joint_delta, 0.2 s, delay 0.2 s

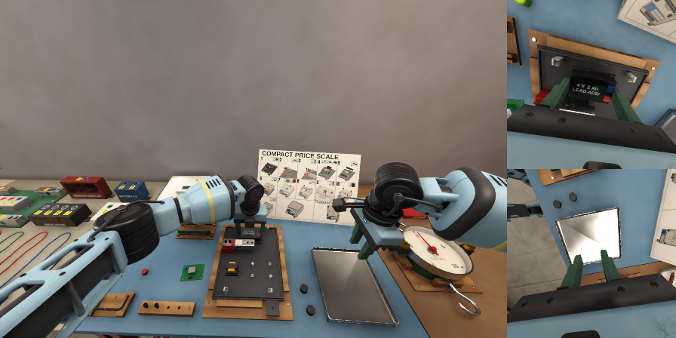R joints 94 59 -84 120 -92 92 150, 388 -265 185, 0 1 -100, 100 1 0, 33. L joints 83 7 -85 64 73 -85 56, 525 27 53, -1 0 -100, 0 -100 0, 76. Torso joints 506. Base. Camera 118 3 601, 84 3 -55, 3 -100 0

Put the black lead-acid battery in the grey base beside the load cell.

R500500500500500500500499 L495498499493496506496515 B500500500
